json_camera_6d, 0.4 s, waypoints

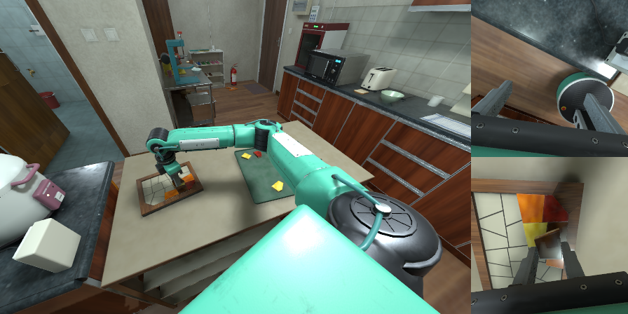R -256 99 671, 0 74 68, 68 50 -54, 35. L -638 282 238, 0 74 67, 79 -41 45, 110. Base. Head -38 42. Camera 1427, 0 -74 -67
{"right": {"position": [-0.256, 0.099, 0.671], "rotation": [0.733, -0.461, 0.499, 0.680, 0.495, -0.541], "gripper": 0.035}, "left": {"position": [-0.638, 0.282, 0.238], "rotation": [-0.610, -0.534, 0.586, 0.792, -0.410, 0.452], "gripper": 0.110}, "base": [0.000, 0.000, 0.000], "head": [-0.655, 0.736]}

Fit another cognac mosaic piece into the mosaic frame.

{"right": {"position": [-0.305, 0.115, 0.684], "rotation": [0.871, -0.328, 0.364, 0.490, 0.594, -0.637], "gripper": 0.000}, "left": {"position": [-0.638, 0.282, 0.238], "rotation": [-0.610, -0.535, 0.585, 0.792, -0.409, 0.452], "gripper": 0.110}, "base": [0.000, 0.000, 0.000], "head": [-0.654, 0.736]}
